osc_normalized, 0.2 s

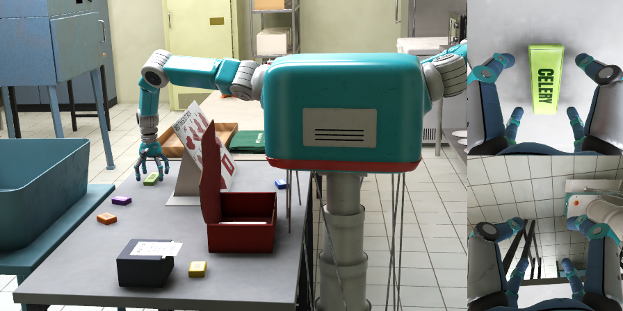R 434 -137 130, 0 0 -100, -71 70 0, 74, tips 0 -44 123, 44 0 123, 0 44 123, -44 0 123. L 286 711 25, 1 0 -100, -78 62 -1, 100, tips 0 57 123, 57 0 123, 0 -57 123, -56 0 123. Base. Camera -1742 -154 714, 93 25 -28, 25 -97 -4

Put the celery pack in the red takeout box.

[0.000, 0.000, 0.000, 0.000, 0.000, 0.000, -0.19, 0.000, 0.000, 0.000, 0.000, 0.000, 0.000, 0.000, 0.000, 0.000, 0.000, 0.000, 0.000, -0.005, -0.004, -0.078, 0.000, 0.000, 0.000, -0.60, 0.000, 0.000, 0.000, 0.000, 0.000, 0.000, 0.000, 0.000, 0.000, 0.000, 0.000, 0.000, 0.000, 0.000, 0.000]
